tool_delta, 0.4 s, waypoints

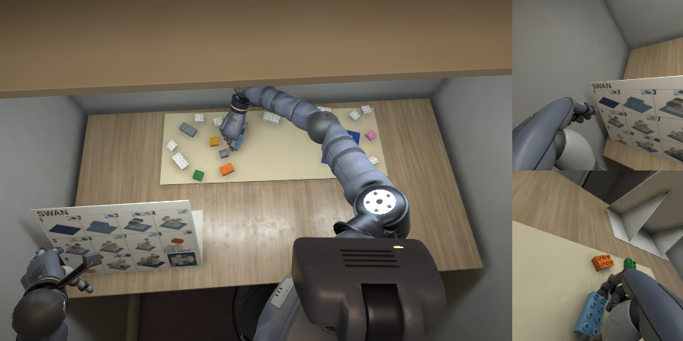R -52 1068 550, 0 100 0, -43 0 -90, 40, tips 15 8 124, 15 83 125, 6 44 74, -10 40 66, -22 39 60. L -402 758 59, 0 100 0, 74 0 -68, 96, tips 15 12 123, 21 -106 124, 4 -106 125, -13 -107 122, -28 -104 102. Camera 1098, 2 93 37, 100 -2 0

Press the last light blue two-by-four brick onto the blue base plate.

R504500482500500504483t502533494i504467493m500500495r500500495l501500497 L500500500
